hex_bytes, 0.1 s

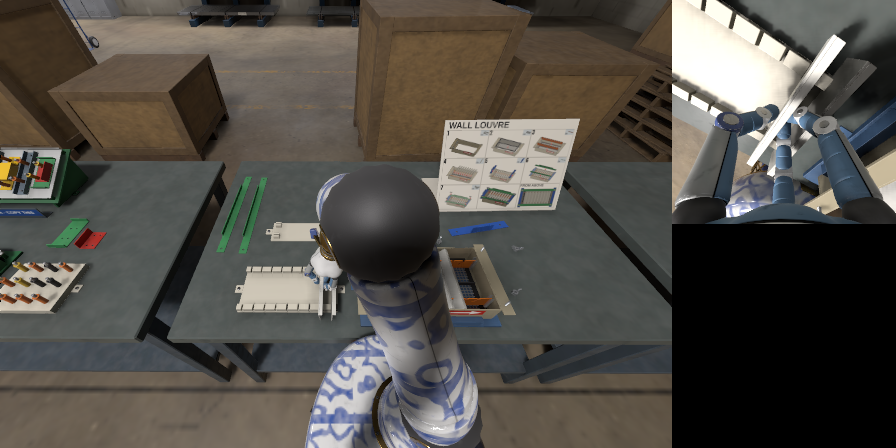R -37 652 356, -18 98 1, 98 18 0, 5, tips 0 -15 147, 6 4 147, -8 4 147. Base. Head 0 49. Camera 1546, 0 75 66, 100 0 0

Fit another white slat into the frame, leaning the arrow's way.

7FD7DA739800800800FFF80081B7F67DD7F07EF8127F87EB800800800800800
